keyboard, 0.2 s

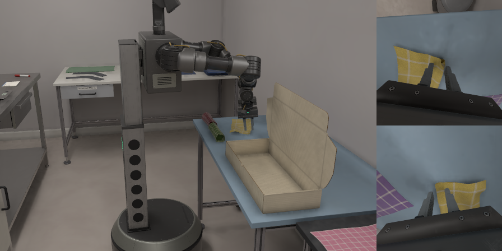R 343 743 2019, 13 99 7, -98 12 13, 28. L 371 744 2228, 11 99 -9, 98 -12 -12, 28. Base. Camera 776, 0 34 94, 100 1 0

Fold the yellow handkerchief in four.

R> d8 r5 w3 i1 q5 j1 z6 L> a9 r5 s1 q4 j1 z5
